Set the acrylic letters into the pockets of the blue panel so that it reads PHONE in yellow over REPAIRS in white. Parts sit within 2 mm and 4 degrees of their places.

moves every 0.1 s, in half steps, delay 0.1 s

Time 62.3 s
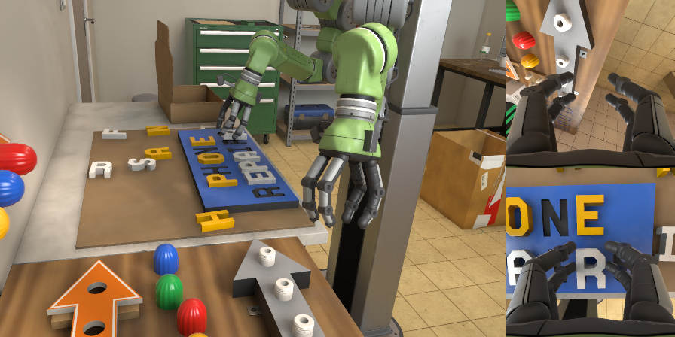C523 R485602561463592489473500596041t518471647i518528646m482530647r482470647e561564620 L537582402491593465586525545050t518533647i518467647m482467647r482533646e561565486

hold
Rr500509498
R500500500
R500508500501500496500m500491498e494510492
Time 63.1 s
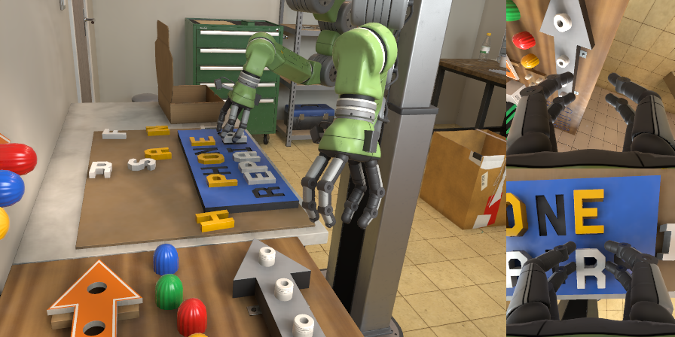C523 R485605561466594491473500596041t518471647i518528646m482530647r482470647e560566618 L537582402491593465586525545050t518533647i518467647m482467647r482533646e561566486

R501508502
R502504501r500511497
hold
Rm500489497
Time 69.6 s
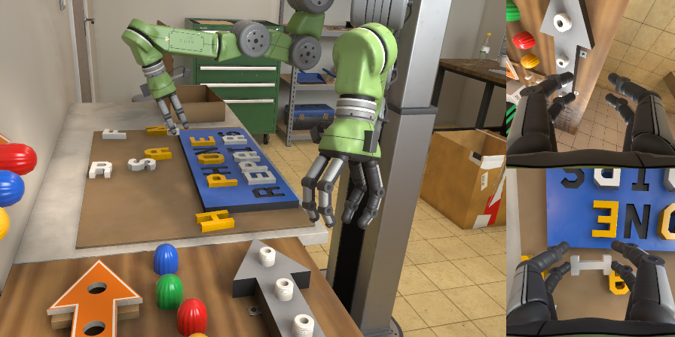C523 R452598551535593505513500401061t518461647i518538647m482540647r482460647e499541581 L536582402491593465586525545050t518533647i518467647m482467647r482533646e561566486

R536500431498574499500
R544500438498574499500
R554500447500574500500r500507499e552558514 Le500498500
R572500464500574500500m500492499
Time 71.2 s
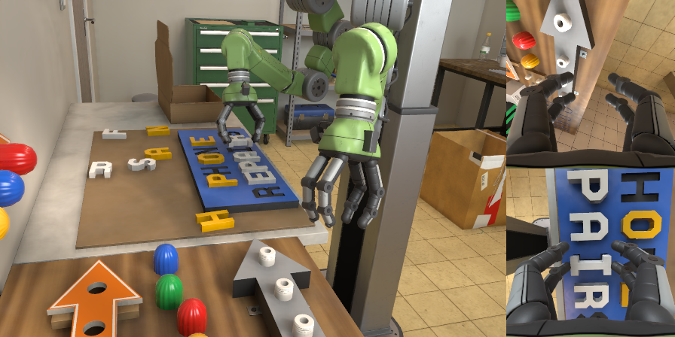C523 R496601542509593465404499474061t518461647i518538647m482540647r482460647e547575605 L536582402491593465586525545050t518533647i518467647m482467647r482533646e561565486

R501506502r500511499
R501516502
R501518502501498498500
R501512502
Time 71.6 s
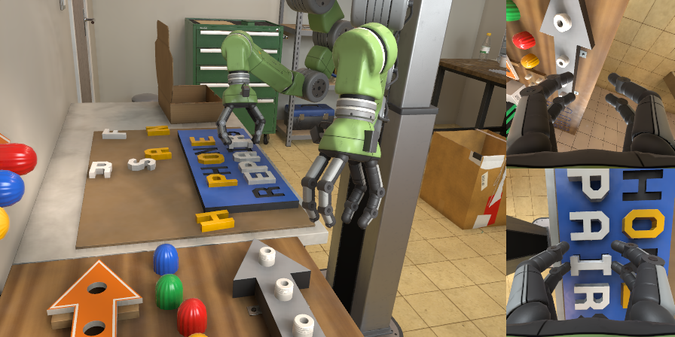C523 R496604542509593465404500473061t518461647i518538647m482540647r482460647e547576605 L537582402491593465586525545050t518533647i518467647m482467647r482533646e561565486

R499508502500500500500m500489499
R499508502
Rr500512499
Rm500489498r500512498
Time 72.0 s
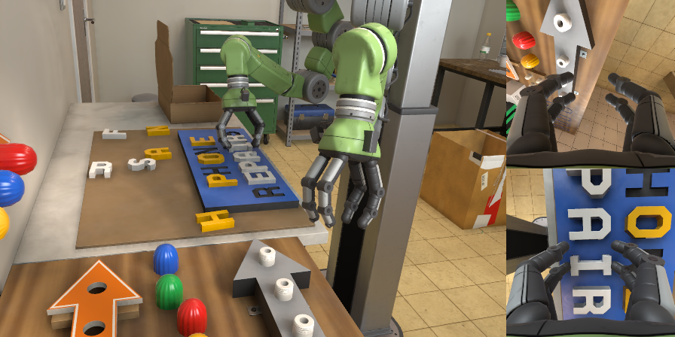C523 R496606542510593466404500473061t518461647i518538647m482540647r482460647e548577605 L537582402491593465586525545050t518533647i518467647m482467647r482533646e561565486

R502500501
Rm500488498
hold
Rt500498500i500502500m500489499r500510499
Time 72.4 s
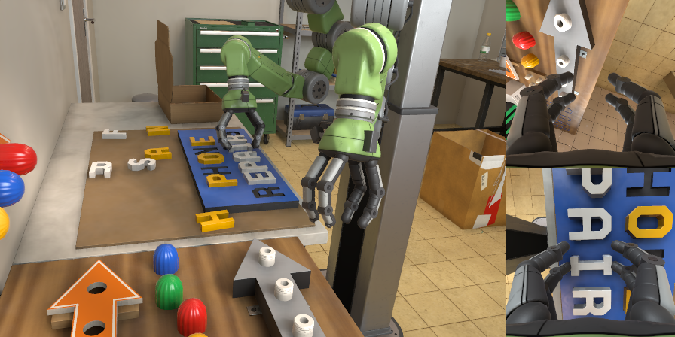C523 R496606542510593466404500473062t518461647i518539647m482540646r482461646e548577605 L537582402491593465586525545050t518533647i518467647m482467647r482533646e561565486

Rt500493500i500508500m500496500r500504500
Rt500491500i500510500m500499500r500499500
Rt500493500m500501500r500498500
Rm500502500r500497500
Rm500504500r500497500
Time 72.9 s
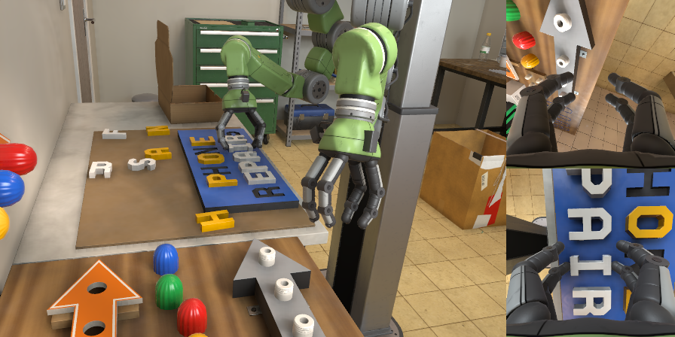C523 R496606542510593466404500473079t518452647i518548647m482541646r482458647e548577605 L537582402491593465586525545050t518533647i518467647m482467647r482533646e561565486

Rm500505500r500495500
Rm500505500r500495500
Rm500504500r500496500
Rm500503500
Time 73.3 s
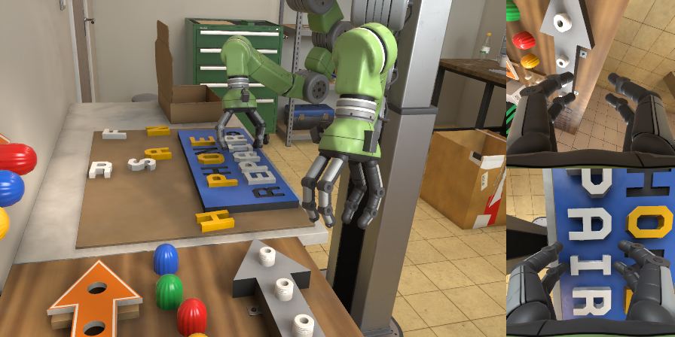C523 R496606542510593466404500473081t518452647i518548647m482547646r482453647e548577605 L537582402491593465586525545050t518533647i518467647m482467647r482533646e561565486

R501498502
R501476502
R499448502t500502500i500498500m500498500r500502500
R487448494500498506500t500503500i500496500m500496500r500504500
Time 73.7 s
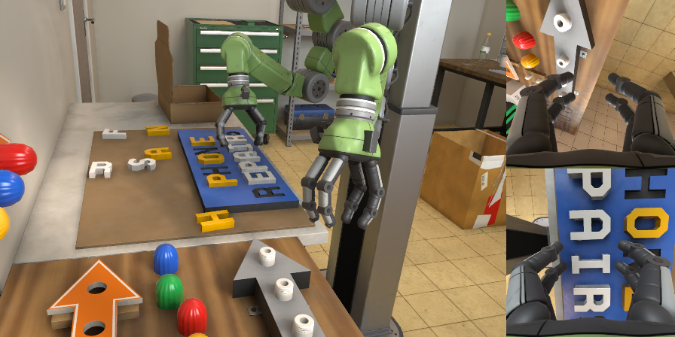C523 R496601542510593466404500473080t518452647i518548647m482548646r482452647e546575604 L537582402491593465586525545050t518533647i518467647m482467647r482533646e561565486

R471468486502494515500t500512499i500483499m500483499r500517499
R444482470506490524500t500502500i500498500m500498500r500502500e462492473
R420488459508484531500i500502500e449492461
R403492452508480529500e435494449
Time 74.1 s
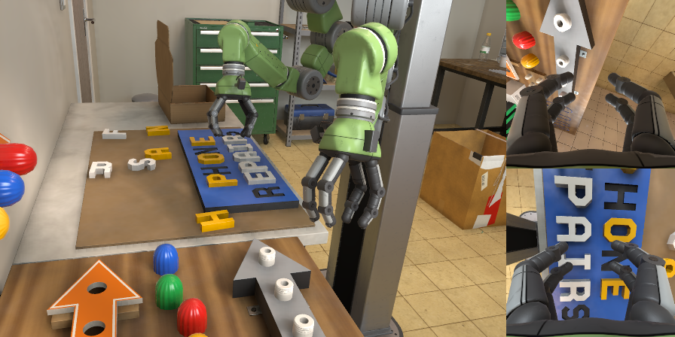C523 R484596536497595469407486466069t518457647i518542647m482541646r482459647e538573598 L537582402491593465586525545050t518533647i518467647m482467647r482533646e561565486

R397496451508478523500e425492440
R395498452507478512500e416482437
R394500454504476501500e406472436
R390504455501472490500e392458435
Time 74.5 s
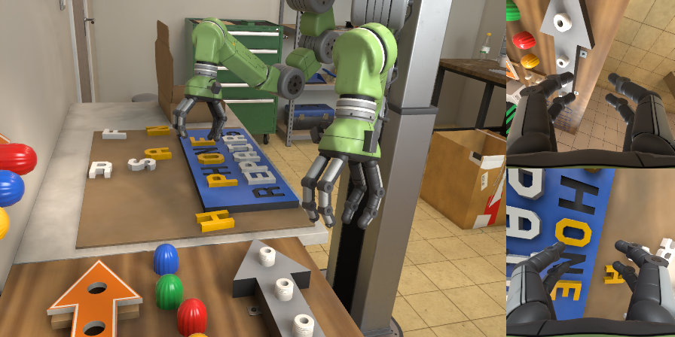C523 R459596524496596474417482447073t518456647i518544647m482544646r482456647e521569585 L537582402491593465586525545050t518533647i518467647m482467647r482533646e561565486

R390506455500472479500 Le500506494
R395516458497474474500
R408530464493476471500
R432530477494482476500e403442467
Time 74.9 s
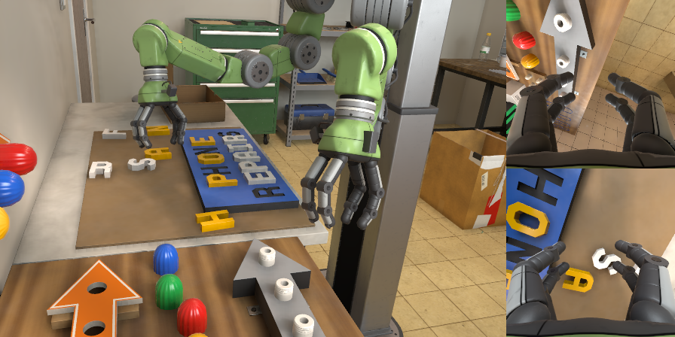C523 R441600516518595474425496433073t518456647i518544647m482544646r482456647e494556572 L536582402491593465586525545050t518533647i518467647m482467647r482533646e561566486

R461524489494490484500e437458480
R484514498496496493500e471480492
R498506501
hold
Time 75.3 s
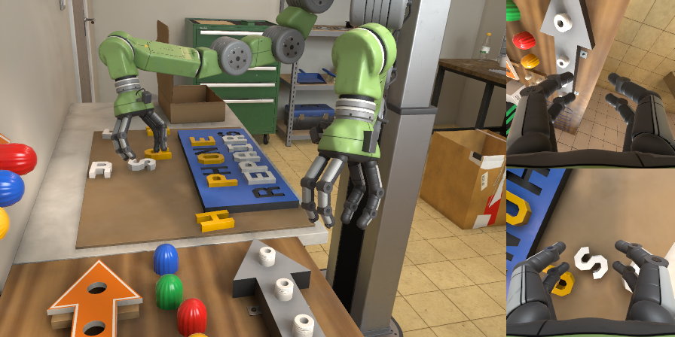C523 R436603514527593474429501430073t518456647i518544647m482544646r482456647e486550569 L537582402491593465586525545050t518533647i518467647m482467647r482533646e561566486

hold
R499516502
R499530502
R501530502
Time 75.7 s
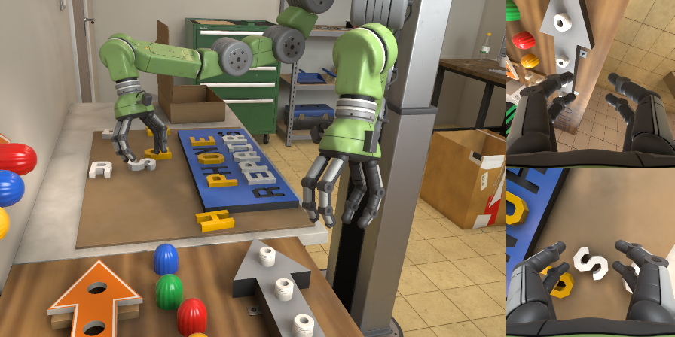C523 R436607514527593473429501430073t518456647i518544647m482544646r482456647e486552569 L537582402491593465586525545050t518533647i518467647m482467647r482533646e561566486

R501522502t500503500i500497500m500497500r500503500
R501512502t500505500i500495500m500495500r500505500
Ri500495500m500495500r500505500
Rt500505500i500495500m500495500r500505500
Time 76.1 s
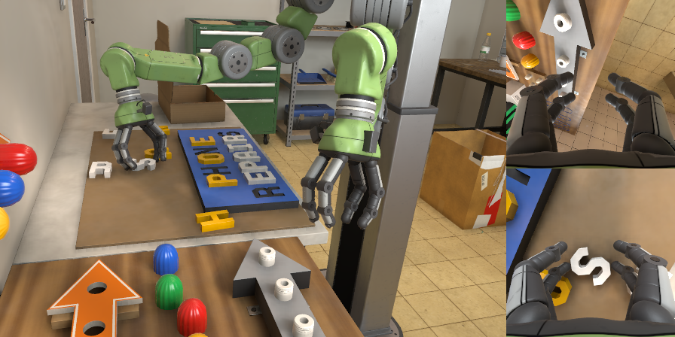C523 R436610514527593473429500430065t518460647i518540647m482540646r482460647e486553569 L537582402491593465586525545050t518533647i518467647m482467647r482533646e561566486

Rt500505499i500493499m500493499r500507499
Rt500513498i500481497m500480497r500520497
R501494502t500520495i500471492m500469492r500531492
R501472502t500497500i500505501m500499500r500501500
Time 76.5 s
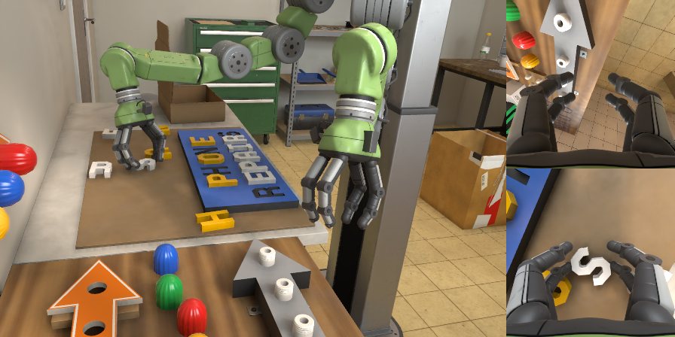C523 R435610514527593473428500430032t518474645i518522643m482537646r482463646e486553569 L536582402491593465586525545050t518533647i518467647m482467647r482533646e561566486

R503448503499498502500
R504442507499488502500t500488503
R507450512500474500500t500496501i500507501m500498500r500503500
R507470519501454498500m500497500
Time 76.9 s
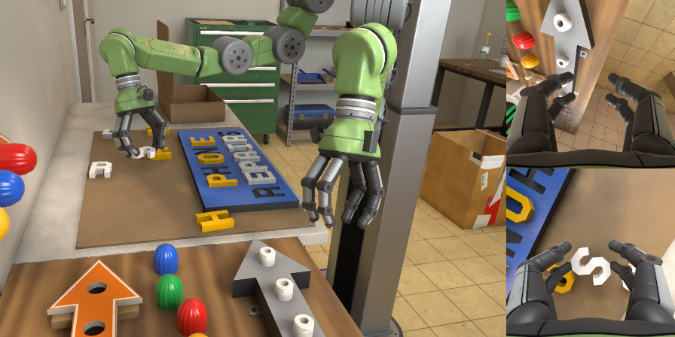C523 R436598516529593477438499421057t518464647i518536647m482539646r482461647e485548569 L537582402491593465586525545050t518533647i518467647m482467647r482533646e561566486

R510488525501438498500
R514498533500430500500m500496500r500504500
R516498538500428500500
R520498541500426500500m500495500e499474489
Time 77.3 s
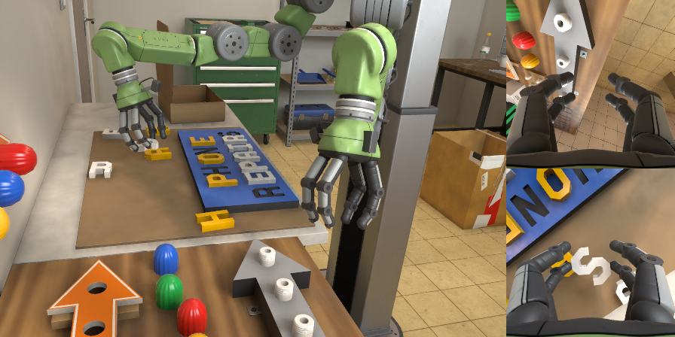C523 R439598523537593494485500401057t518464647i518536647m482538647r482462647e483538566 L536582402491593465586525545050t518533647i518467647m482467647r482533646e561566486

R523498544500426500500r500505500e507488491 Le498502499
R528500549500426500500
R531498552500426500500m500495500e530496504
R534500555502426501500r500506499
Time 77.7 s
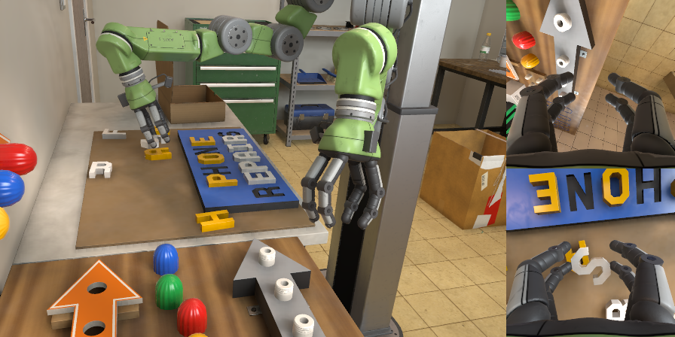C523 R444598532535593511532499405057t518464647i518536647m482538647r482462647e487536566 L537582402491593465586525545050t518533647i518467647m482467647r482533646e561566486

R536500556502426501500m500494500e548508513
R536500556502426501500
R536500556500426500500r500506499e560520525
R536500558502426499500m500493499e564528530
